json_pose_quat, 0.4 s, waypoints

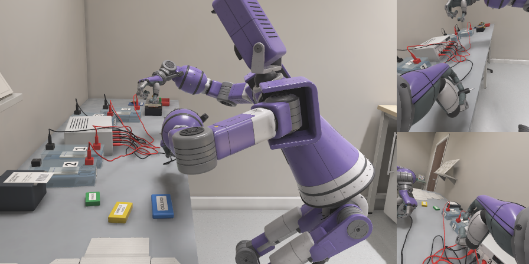R 545 -271 195, 3 57 -82, 56 67 48, 10, tips 17 29 107, 18 65 108, 7 44 74, -10 40 66. L 382 -13 53, -24 -28 -93, -72 69 -2, 1, tips 17 -35 106, 19 -56 108, 6 -45 63, -10 -43 56. Base. Camera 257 1273 518, 5 -96 -27, -100 -6 4
{"right": {"position": [0.545, -0.271, 0.195], "rotation": [0.071, -0.286, -0.911, -0.288], "gripper": 0.010, "thumb": [0.017, 0.029, 0.107], "index": [0.018, 0.065, 0.108], "middle": [0.007, 0.044, 0.074], "ring": [-0.010, 0.040, 0.066]}, "left": {"position": [0.382, -0.013, 0.053], "rotation": [0.168, 0.382, -0.905, 0.082], "gripper": 0.001, "thumb": [0.017, -0.035, 0.106], "index": [0.019, -0.056, 0.108], "middle": [0.006, -0.045, 0.063], "ring": [-0.010, -0.043, 0.056]}, "base": [0.000, 0.000, 0.000]}

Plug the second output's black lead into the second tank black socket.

{"right": {"position": [0.545, -0.267, 0.197], "rotation": [0.072, -0.285, -0.911, -0.289], "index": [0.018, 0.064, 0.108]}, "left": {"position": [0.418, 0.085, 0.068], "rotation": [0.102, 0.324, -0.938, 0.064], "gripper": 0.000, "thumb": [0.019, -0.043, 0.102], "index": [0.021, -0.048, 0.103], "middle": [0.006, -0.044, 0.063]}}
